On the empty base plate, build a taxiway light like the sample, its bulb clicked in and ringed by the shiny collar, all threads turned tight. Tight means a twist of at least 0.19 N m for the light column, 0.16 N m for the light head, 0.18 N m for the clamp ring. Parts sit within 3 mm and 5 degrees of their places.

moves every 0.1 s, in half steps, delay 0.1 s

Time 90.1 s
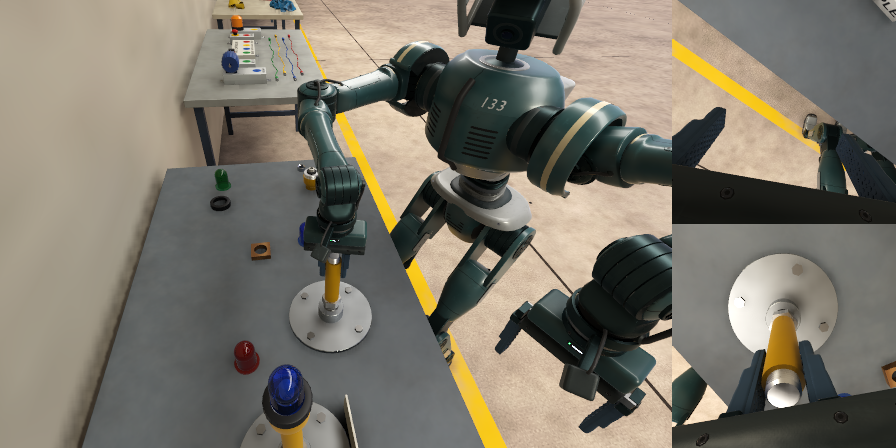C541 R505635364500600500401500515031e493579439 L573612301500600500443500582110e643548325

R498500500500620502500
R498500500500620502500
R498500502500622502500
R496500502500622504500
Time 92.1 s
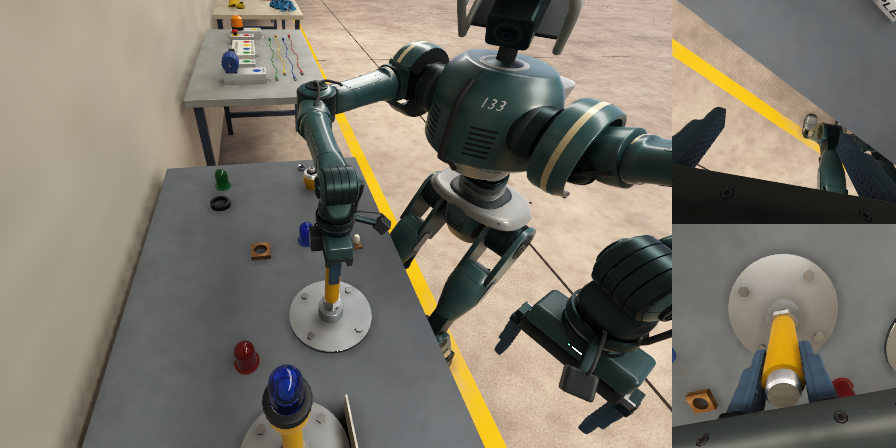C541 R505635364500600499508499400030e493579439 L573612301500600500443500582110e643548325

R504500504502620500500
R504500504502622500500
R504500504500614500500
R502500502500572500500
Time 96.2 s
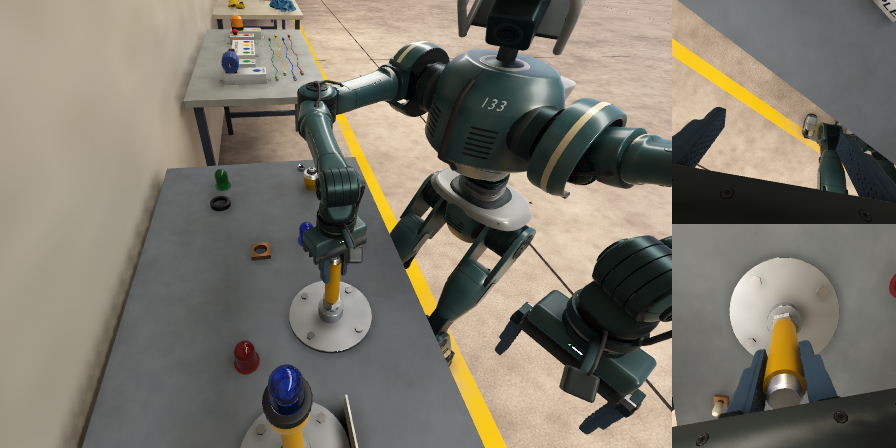C541 R506635363501600499414500448030e493579438 L573612301500600500443500582110e643548325

R498500508502516502500
R498500508502512502500
R498500508502510502500
hold
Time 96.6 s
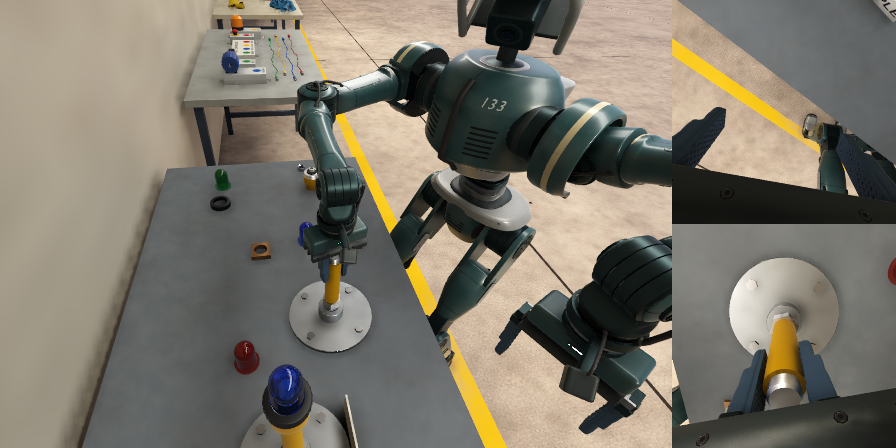C541 R506635363500600499410500456030e493579438 L573612301500600500443500582110e643548325

hold
R498500508502502500513
hold
hold
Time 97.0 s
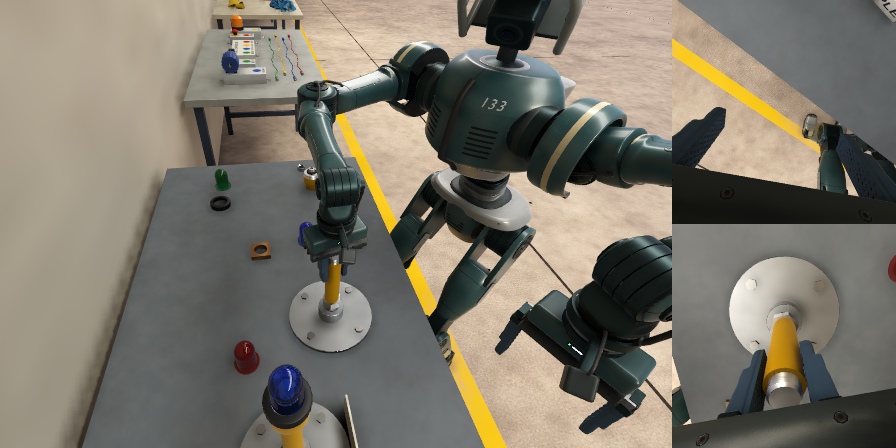C541 R505636364501600499410500457036e493579439 L573612301500600500443500582110e643548325

hold
R500496500500502502533
R500480500500500500500
R500462500500496500500
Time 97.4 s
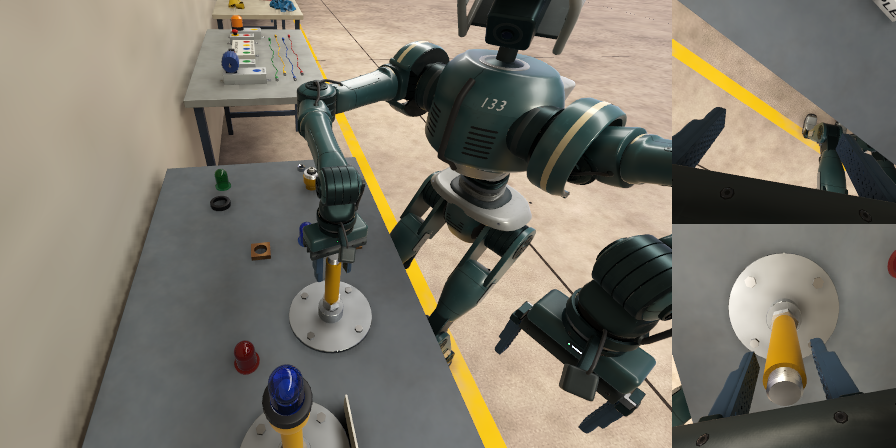C541 R505634364500600500409500458061e493578439 L573612301500600500443500582110e643548325

R500440500500490500500
R500430502502486500500
R496438508500482500500
R492454520500478500500
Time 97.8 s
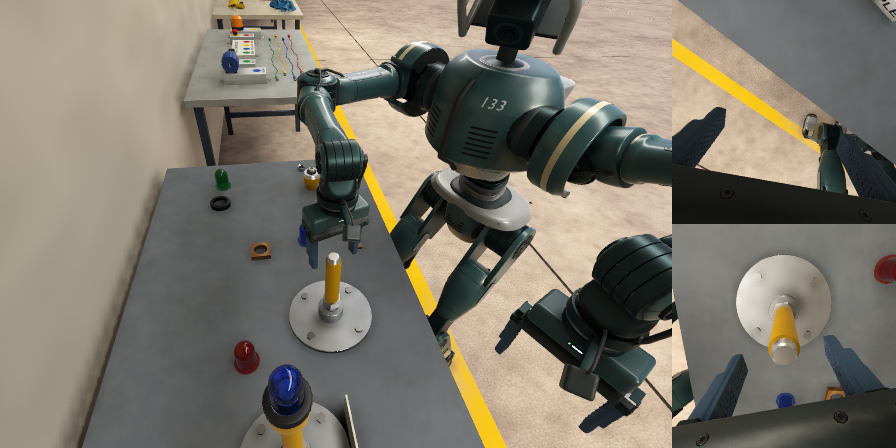C541 R505622365500600500413500451076e493573439 L573612301500600500443500582110e643548325

R480470548500468500500
R471482576500454500500
R465494606502440498500e445512597
R463504622502430498500
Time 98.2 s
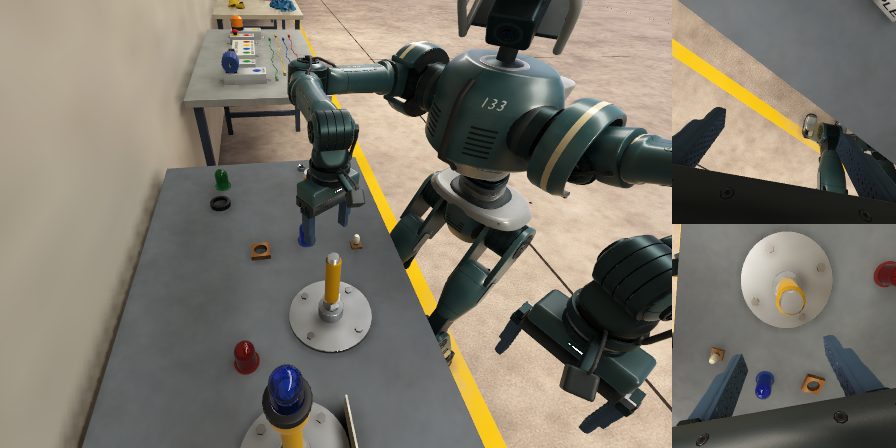C541 R501616377500600499431499428076e487570448 L573612301500600500443500582110e643548325

R465514630502424498500
R469518632502422500500
R473522632502424500500
R475526632502424498500
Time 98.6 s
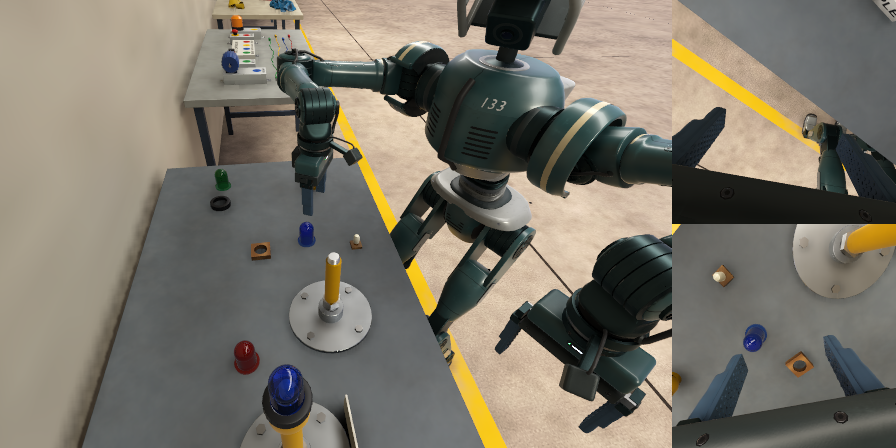C541 R493619405499600500480499402076e478573475 L573612301500600500443500582110e643548325

R479530634502424498500
R483532634502424498500
R487534634502424498500
R489536632500424498500
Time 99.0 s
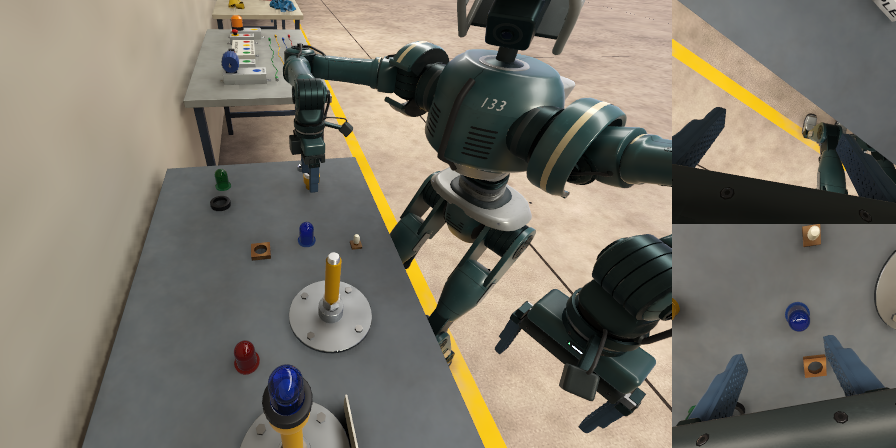C541 R489625434500600500535500406076e479578504 L573612301500600500443500582110e643548325

R493538630500424498500
R497540630502424500500
R499544630502424500500
R503546626502428498500
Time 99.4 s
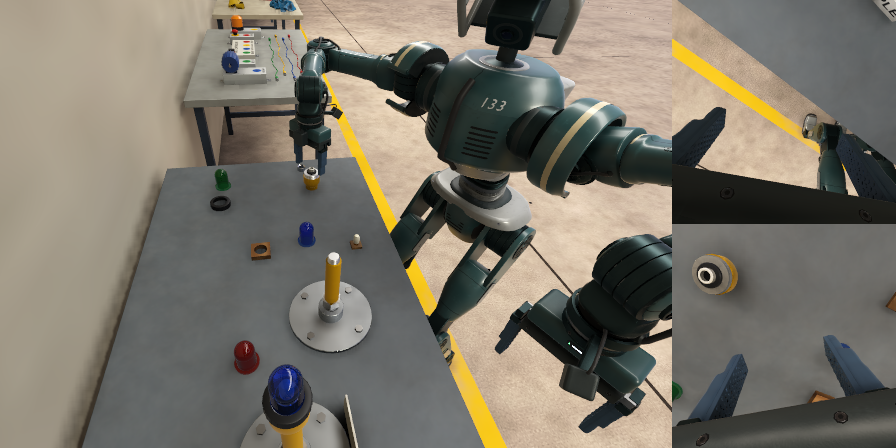C541 R488634462500600500580500440076e493580534 L573612301500600500443500582110e643548325

R507548614500444498500
R507548596500464500500
R507544566500480500500
R504536538
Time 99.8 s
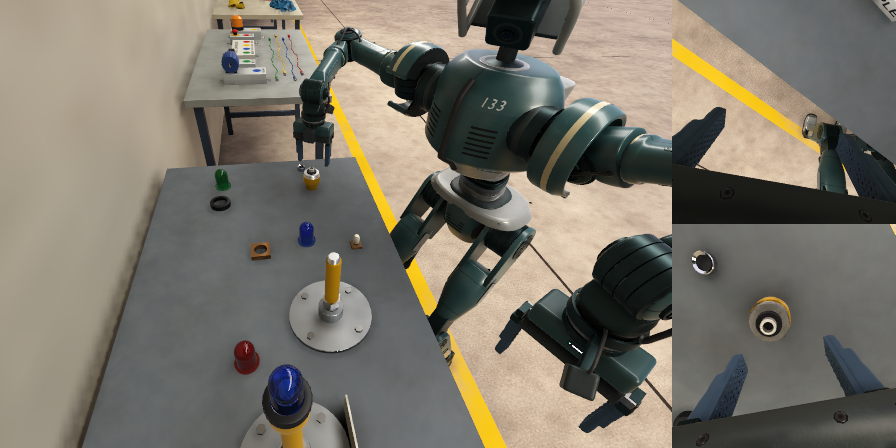C541 R489644484500600499596500472076e514576553 L573612301500600500443500582110e643548325

R500520516502498500500e510504508
R500506504
hold
hold
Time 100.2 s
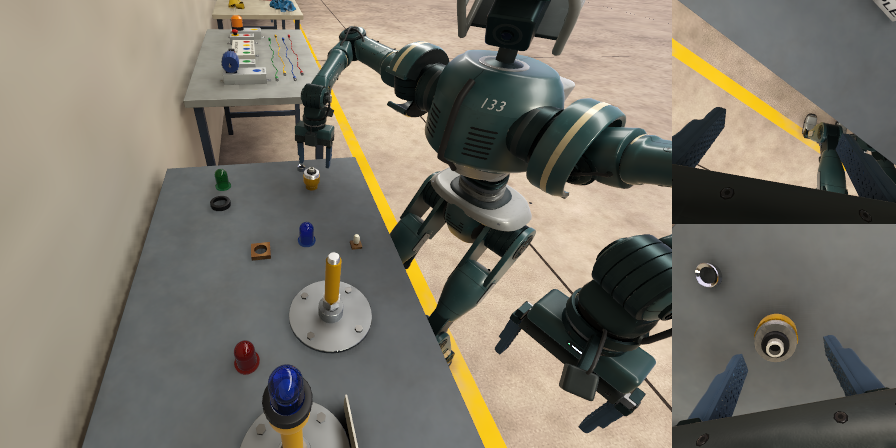C541 R490648487500600500596500474076e518576555 L573612301500600500443500582110e643548325

R494520500
R488542502
R488562502
R492572502
